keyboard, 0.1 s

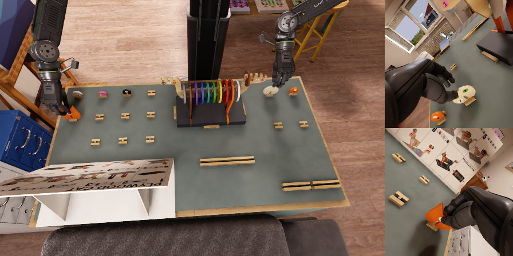R -444 638 399, 0 99 -12, 6 -12 -99, 1, tips 12 31 105, 19 44 106, 5 45 105, -8 34 54, -18 33 48. L 326 623 524, 1 98 -18, -6 19 98, 16, tips 13 -25 105, 20 -53 106, 5 -53 106, -8 -34 55, -19 -34 49. Base. Camera 710, 1 89 46, 100 -1 0

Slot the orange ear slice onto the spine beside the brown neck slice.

R> d4 r9 q1 x1
